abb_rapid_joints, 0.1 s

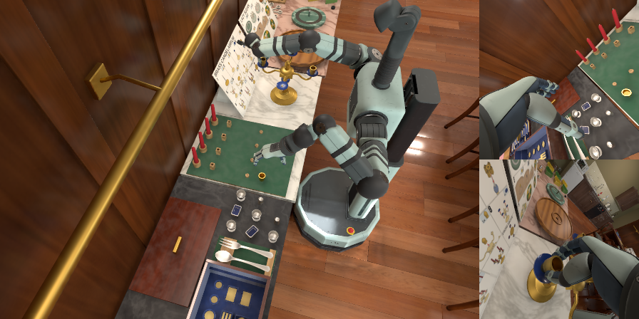R joints 118 -12 -17 59 50 -76 75, 551 -328 222, 0 -1 -100, -55 -84 1, 23, tips 12 20 104, 20 56 105, 6 56 106, -9 37 46. L joints 170 70 47 115 84 -11 -50, 424 370 354, 0 0 -100, -100 -1 0, 81, tips 13 10 103, 18 -89 104, 3 -89 105, -11 -90 102. Torso joints 716. Base. Camera 388 1035 1344, 12 -55 -83, -98 -19 -2
T_ROB_R: MoveAbsJ [118.1,-11.9,-17.0,59.3,49.7,-76.1,74.9], vmax, fine, tool0;
T_ROB_R: g_MoveTo 23.1;
T_ROB_R: Set_thumb [11.6,19.9,104.3];
T_ROB_R: Set_index [19.9,55.5,105.2];
T_ROB_R: Set_middle [5.6,55.7,105.7];
T_ROB_R: Set_ring [-8.9,36.7,46.4];
T_ROB_L: MoveAbsJ [170.4,70.3,47.4,114.7,83.5,-11.3,-50.1], vmax, fine, tool0;
T_ROB_L: g_MoveTo 80.6;
T_ROB_L: Set_thumb [12.6,10.3,103.3];
T_ROB_L: Set_index [17.7,-89.0,104.3];
T_ROB_L: Set_middle [3.4,-89.5,105.3];
T_ROB_L: Set_ring [-10.5,-90.1,102.1];
Set_torso [716.2];
Set_base [0.0,0.0,0.0];

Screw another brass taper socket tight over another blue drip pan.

T_ROB_R: MoveAbsJ [106.7,-9.5,-32.0,40.4,43.5,-103.5,93.1], vmax, fine, tool0;
T_ROB_R: g_MoveTo 7.9;
T_ROB_R: Set_thumb [14.8,42.9,97.5];
T_ROB_R: Set_index [18.0,44.7,102.1];
T_ROB_R: Set_middle [5.1,43.8,100.9];
T_ROB_R: Set_ring [-9.1,35.9,47.1];
T_ROB_L: MoveAbsJ [170.4,70.3,47.4,114.6,83.6,-11.4,-50.1], vmax, fine, tool0;
